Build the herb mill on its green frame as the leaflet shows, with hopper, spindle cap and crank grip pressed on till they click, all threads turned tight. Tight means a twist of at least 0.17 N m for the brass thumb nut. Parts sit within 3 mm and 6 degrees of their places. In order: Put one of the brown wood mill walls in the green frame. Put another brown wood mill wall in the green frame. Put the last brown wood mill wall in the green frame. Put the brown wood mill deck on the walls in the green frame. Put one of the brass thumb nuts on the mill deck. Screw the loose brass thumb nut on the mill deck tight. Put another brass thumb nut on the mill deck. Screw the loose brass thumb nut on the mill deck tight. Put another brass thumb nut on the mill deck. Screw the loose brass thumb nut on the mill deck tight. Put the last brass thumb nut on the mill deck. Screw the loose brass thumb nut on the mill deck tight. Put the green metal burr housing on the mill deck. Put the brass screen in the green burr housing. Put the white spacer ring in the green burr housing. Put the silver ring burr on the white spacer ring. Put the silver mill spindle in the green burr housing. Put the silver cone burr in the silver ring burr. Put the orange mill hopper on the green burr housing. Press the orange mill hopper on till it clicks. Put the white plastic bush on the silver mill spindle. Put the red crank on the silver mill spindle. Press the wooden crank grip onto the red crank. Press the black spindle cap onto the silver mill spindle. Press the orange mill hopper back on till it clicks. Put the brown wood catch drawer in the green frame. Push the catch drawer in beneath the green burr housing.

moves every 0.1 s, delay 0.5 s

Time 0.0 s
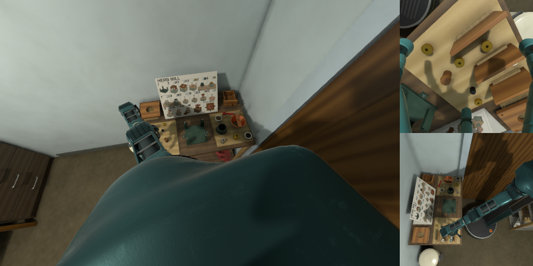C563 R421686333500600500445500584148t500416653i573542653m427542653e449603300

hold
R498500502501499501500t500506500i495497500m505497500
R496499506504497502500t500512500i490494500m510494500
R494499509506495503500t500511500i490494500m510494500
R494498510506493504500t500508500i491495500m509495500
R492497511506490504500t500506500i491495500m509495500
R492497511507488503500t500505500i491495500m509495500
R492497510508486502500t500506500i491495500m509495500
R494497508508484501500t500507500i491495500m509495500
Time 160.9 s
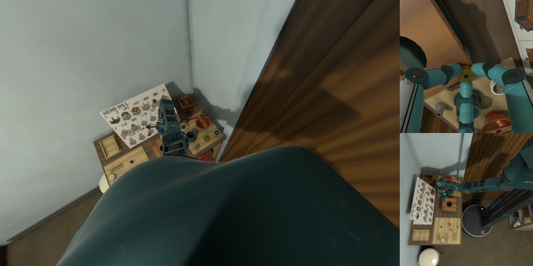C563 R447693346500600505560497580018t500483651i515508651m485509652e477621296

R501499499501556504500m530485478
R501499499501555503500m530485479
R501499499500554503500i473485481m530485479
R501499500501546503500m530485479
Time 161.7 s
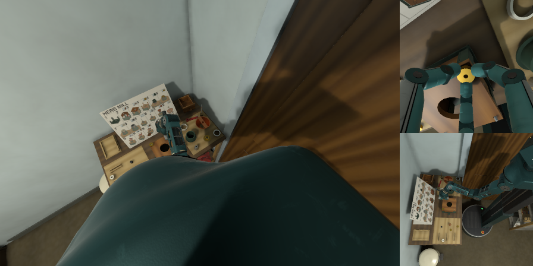C563 R447693347499600503582503442018t500482652i514508651m485509652e483635272

Rm530486479
Rt500518490i480489487m524489485
Rt500506497i493496496m509496496
Rt500499500i501500500m500500501
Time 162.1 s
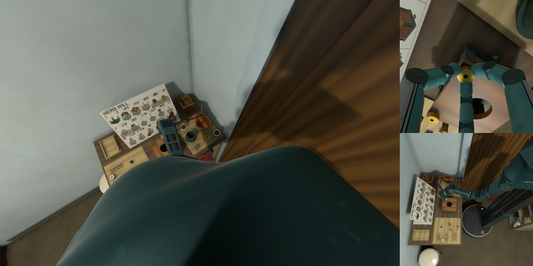C563 R447693347498600504559504420018t500482652i514508651m485509652e483636269

R500498500500498500500t500499500m499500500
R500497500500496500500t500499500i501501500m499500500
R500498500501489500500t500499500i502501500m499501499
R500499500501479499500t500495500i505503500m496502499
R500500500501463498500m495503500
R500500500501450498500
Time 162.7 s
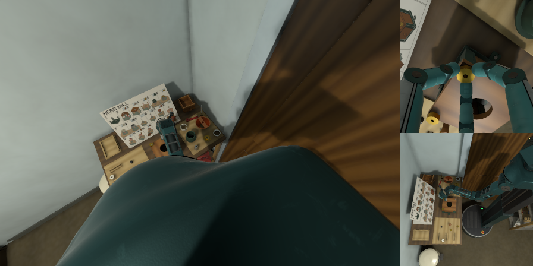C563 R447693347498600505560505420022t500480652i516509652m483510653e483636269

R500499501501444498500i502501500
R500499501501442498500
R500499501501442497500
R500500501501442497500
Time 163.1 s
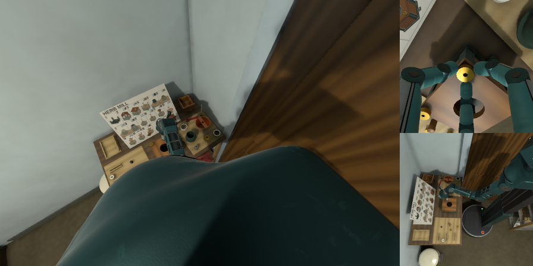C563 R447693347499600505581504441031t500476652i520511652m480512652e483636271

R500500501501442497500i501500501
R499500500500441497500
R499499500500442497500
R499499500501442497500
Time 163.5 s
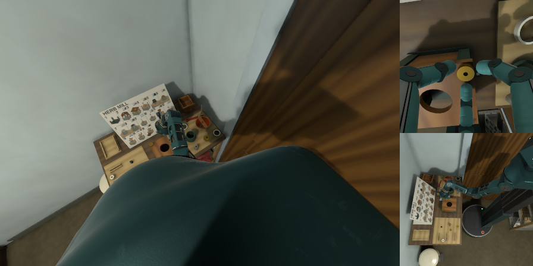C563 R447692347498600506598501517034t500475652i522512652m478513652e482631283

R500499500501442497500
R500500500501442496500
R499499500501442496500
R499500500501442497500
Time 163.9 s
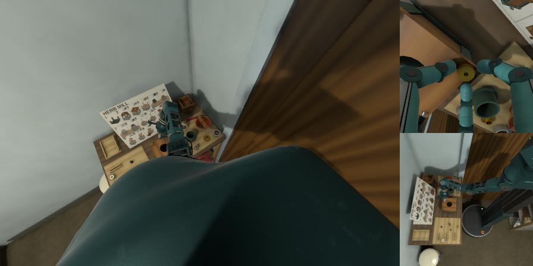C563 R447693347498600505562497578035t500475652i522513653m478513652e478623293

R499500500502442497500
R500500500502442497500
R500500499502442497500
R500500500502442497500
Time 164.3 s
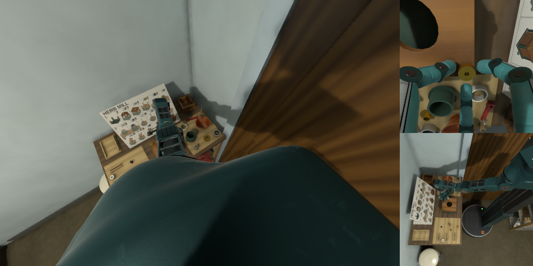C563 R447693347498600505476495597035t500475652i522513653m478513652e468611304

R499500500502442497500
R499500500502442497500
R500500499502442497500
R501501499502442497500
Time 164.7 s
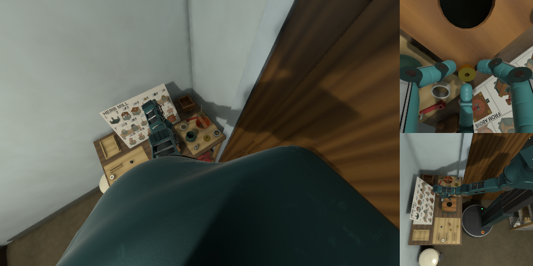C563 R447692347497600505418495557035t500475652i522513653m478513652e464613300

R501501499502442497500
R500500499502442497500
R500500499502442498500
R500500500502443498500
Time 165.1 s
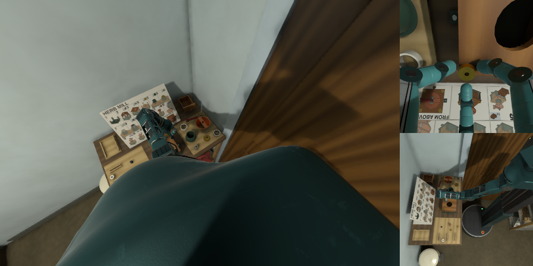C563 R447692347497600504402498479035t500475652i522513653m478513652e465623287

R501500500502451498500
R500500500502461499500
R500501500501474500500
R500500501501483500500
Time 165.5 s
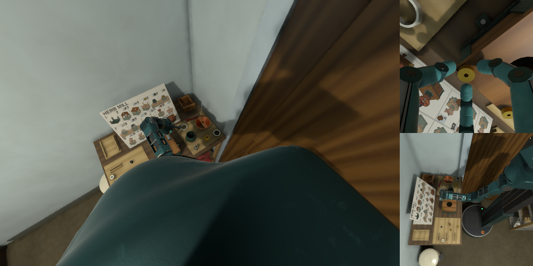C563 R447692347498600504458503409035t500475652i522513653m478513652e475634272

R500500500500492500500
hold
hold
R500500500500500500500
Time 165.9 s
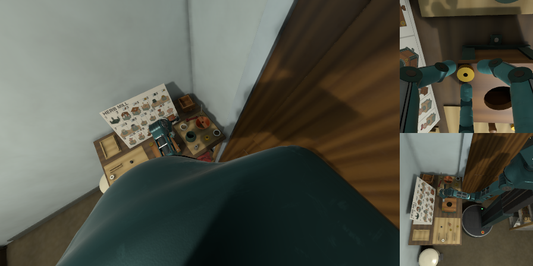C563 R447692347498600505511505401035t500475652i522513653m478513652e480636268

Rt500503500i497498500m502499500
R500501500500501500500t500505500i495497500m507496500
R500502500500502500500t500505500i495497500m504498500
R500502500500503500500t500505500i495497500m504497500
R500501500500506500500t500505500i495497500m504497500
R500500500500513501500t500505498i492496496m508496497
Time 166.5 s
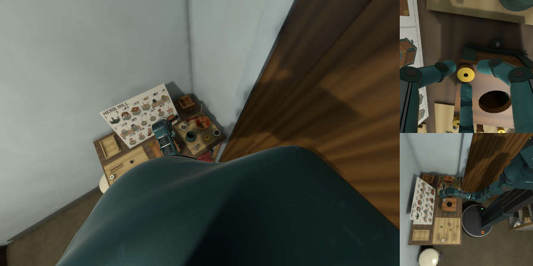C563 R447692347498600505521505402035t500475652i522513653m478513652e481636267

R500500500499522501500t500513493i483490489m518490489
R500501499498537502500t500517490i478487485m523487485
R500500500498549502500t500515492i482489488m520489487
R500499500499556502500t500516491i480489487m521488486
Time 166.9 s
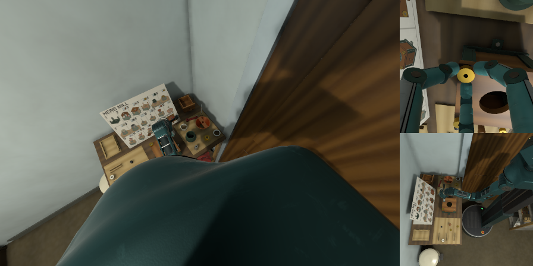C563 R447693347498600505518505402023t500481653i517510653m482510653e481636267

R500499500499558502500t500520489i476486483m526485482
R500499500499559502500t500523487i472484479m530483478
R500499501499558503500t500525485i470482476m532481475
R500499501499558503500
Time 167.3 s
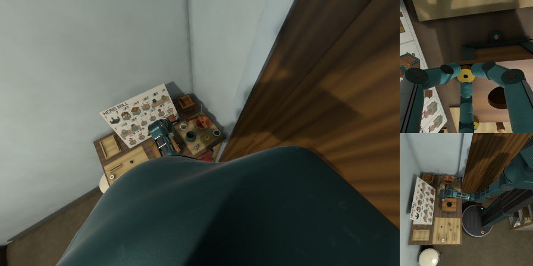C563 R447693347497600504478503402018t500482652i514508652m484509652e477635271

R500499501498558503500
R500499501498558503500m532481474
R501499501498558503500
R501499501498558503500t500525485i469482475m533481473
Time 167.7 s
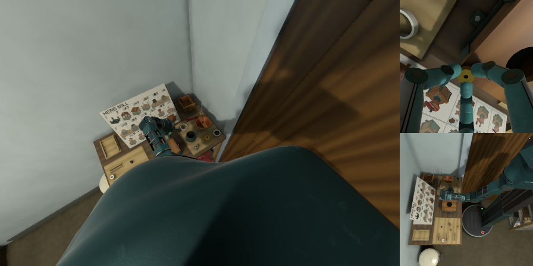C563 R447693347498600505420501440018t500483651i514508651m484509652e470630278

R501498501498559504500
R502498501499559504500i468481474m533480473
R502499501499559504500
R502499501499558504500
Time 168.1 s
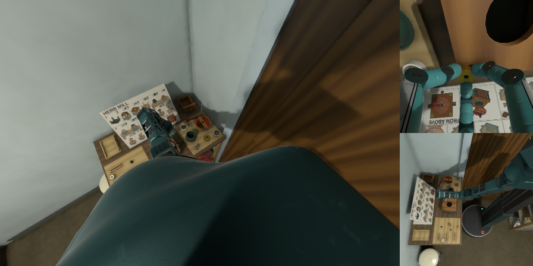C563 R447693346498600505404497527017t500483651i514508651m484509652e463617295

R502498501499558504500
R502499501499559504500
R502499501499558504500
R502498500499548504500
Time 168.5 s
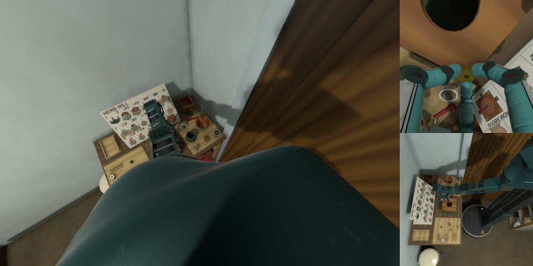C563 R447693346499600505454495589017t500483651i514508651m485509652e467610303

R502498500500536503500
R502499500500521502500
R502499500501510502500
hold
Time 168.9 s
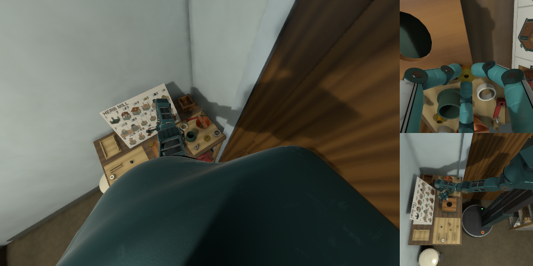C563 R447693346499600504532496594017t500483651i515508652m485509651e475617299

Rt500523486m532481474
Rt500517491i473484482m525485483
R502498502501501500500t500506497i490494495m509495495
Rt500499500i499500500m499500500
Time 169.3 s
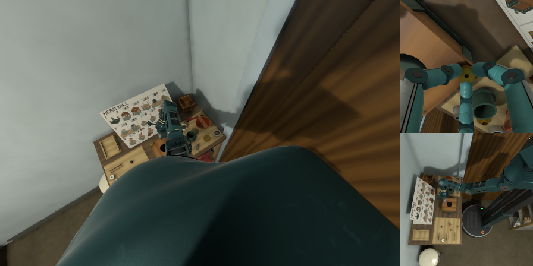C563 R447693346499600503568498574018t500484651i516509652m485509651e478622295

R502498503501500501500t500499500i501500500
R502497502501497501500t500499500m499501500
R500498502501489500500t500499499i501500499m498501500
R499499501501479499500t500497499i504502499m495503500
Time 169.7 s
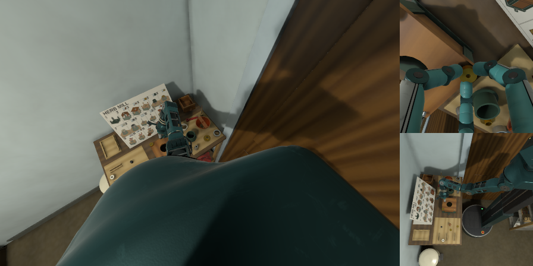C563 R447693346498600504568499573018t500485650i517510653m485509651e478622294

R499500501501464499500t500495500m495503501
R499500501501452498500t500493501
R499499500501445497500t500497501
R499499499501444497500t500499501m499501500
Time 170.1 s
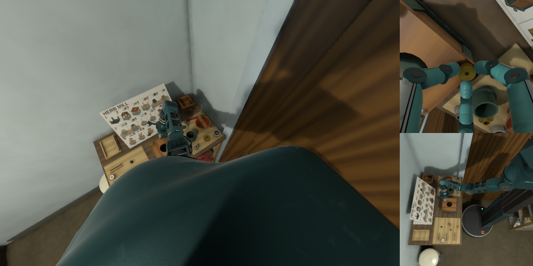C563 R447693347498600504564498577024t500480652i519511653m483510651e477622296

R499499499501444497500
R499499499501444497500
R499500499502443497500
R500500500502444497500
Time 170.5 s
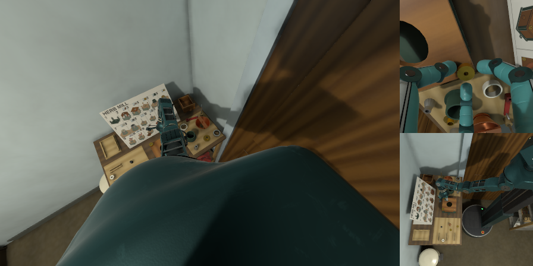C563 R447693347498600505508495600035t500474652i523513652m479512652e471613302

R500501499502444497500
R500500500501444497500
R500500499502443497500
R500500500502444497500
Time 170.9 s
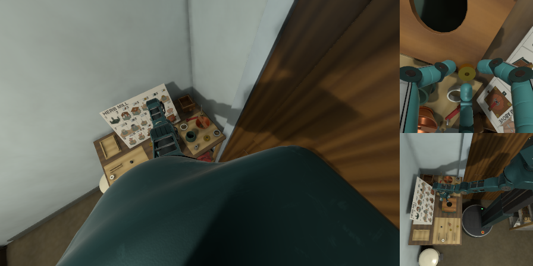C563 R447692347497600505442495581035t500474652i523513652m478513652e465610303

R500501499502444497500
R500500499502444497500
R500500499502443497500
R500500499502443497500
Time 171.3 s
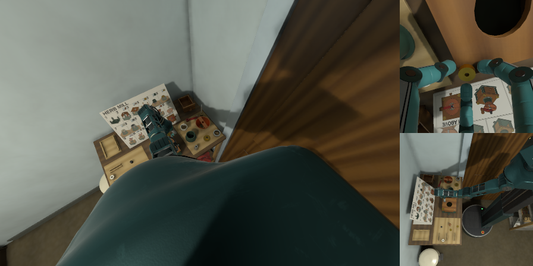C563 R447692347497600504401496515035t500474652i523513652m478513652e464619293

R501501499502444498500
R501501499502445498500
R501500500502452498500
R500500501501462499500
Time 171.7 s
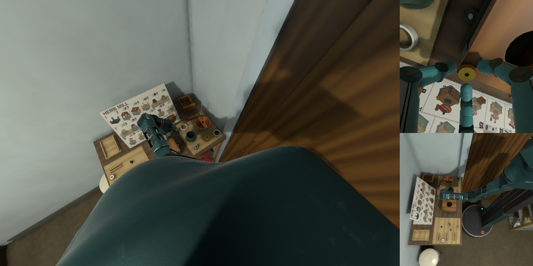C563 R447692347498600504420501440035t500474652i523513652m478513652e469629280

R500500500501474499500
R500500500501483500500
R500501500500491500500
hold
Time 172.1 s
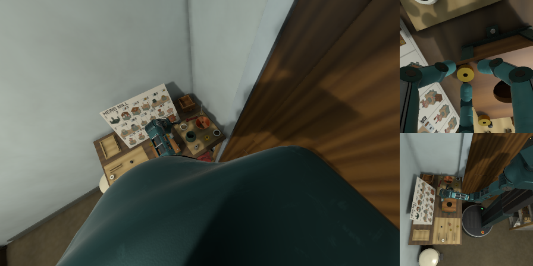C563 R447692347498600505493505400035t500474652i523513652m478513652e479636269

hold
hold
R499489498t500499500i501500500m499501500
R496479494
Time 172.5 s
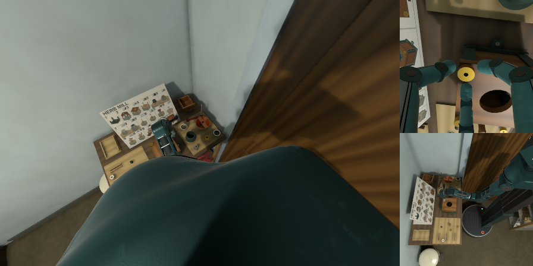C563 R447692347498600505520506402035t500474652i523513652m478513652e481636267

R485480481t500499500
R473489467499500499500
R465497458
R463501456
